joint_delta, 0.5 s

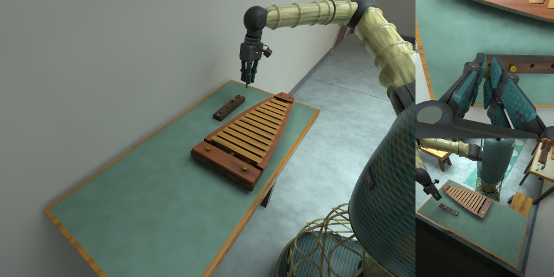R joints 141 76 47 118 -77 -90 -106, 589 -450 128, 0 1 -100, 58 81 1, 9. Torso joints 474. Base. Camera 492 467 587, 22 -71 -67, -96 -29 0

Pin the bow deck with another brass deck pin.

R567655525615475367522491 B500500500
